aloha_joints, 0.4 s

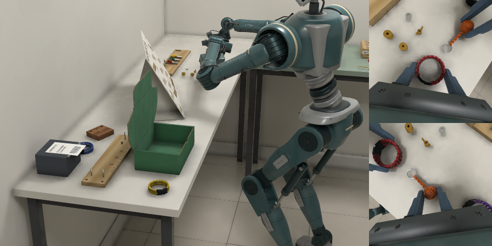R joints 73 19 -70 50 -94 78 -55, 623 -111 830, 5 36 -93, 99 -15 0, 31. L joints 56 19 -61 89 -135 79 25, 554 18 827, 39 -25 -88, -54 -84 0, 66. Torso joints 334. Base. Camera -1121 1976 1739, 62 -66 -41, -73 -68 0
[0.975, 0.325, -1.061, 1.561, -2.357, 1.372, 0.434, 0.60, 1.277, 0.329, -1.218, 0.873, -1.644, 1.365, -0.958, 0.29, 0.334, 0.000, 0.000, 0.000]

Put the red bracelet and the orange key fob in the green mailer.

[1.084, 0.287, -1.017, 1.655, -2.343, 1.582, 0.628, 0.55, 1.362, 0.442, -1.193, 1.088, -1.614, 1.481, -0.756, 0.22, 0.334, 0.000, 0.000, 0.000]
